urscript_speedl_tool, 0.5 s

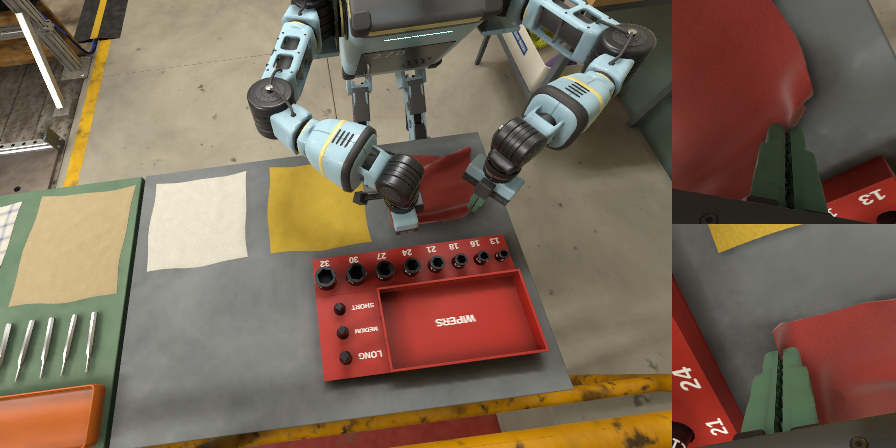R 118 740 334, 15 99 2, -12 0 99, 2. L 294 742 378, -11 98 -13, 73 -1 -69, 2. Base. Camera 775, -5 91 41, 100 6 0

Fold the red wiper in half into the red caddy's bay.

speedl(in_tool([-0.017, 0.081, -0.113, 0.04, -0.02, -0.01]), a=5) # right
rq_move(255) # right
speedl(in_tool([0.026, -0.051, -0.114, -0.03, -0.04, 0.09]), a=5) # left
rq_move(255) # left
set_base([0.000, 0.000, 0.000])
